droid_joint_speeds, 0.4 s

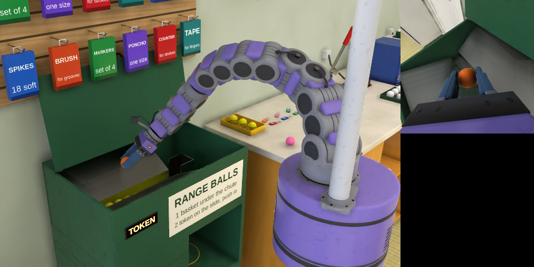R joints 35 20 -24 19 -68 -14 -122, 728 47 1054, 55 49 -68, 66 -75 -1, 40. Torso joints 274. Base. Camera -182 1231 1850, 42 -81 -42, -89 -46 1

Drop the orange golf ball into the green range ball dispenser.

[-0.32, 0.22, 0.23, -0.20, -0.93, 0.12, 0.47, 0.69, 0.000, 0.000, 0.000, 0.000]
